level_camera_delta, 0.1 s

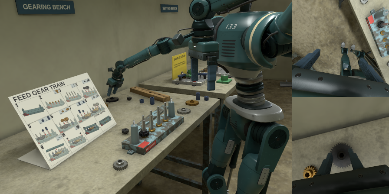R -255 441 1515, -39 88 28, 57 0 82, 44. L 161 185 706, 0 100 0, -19 0 98, 110. Base. Camera 492, -2 30 95, 100 6 0

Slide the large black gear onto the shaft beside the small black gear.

R500519500500500500500 L500500500 B500500500
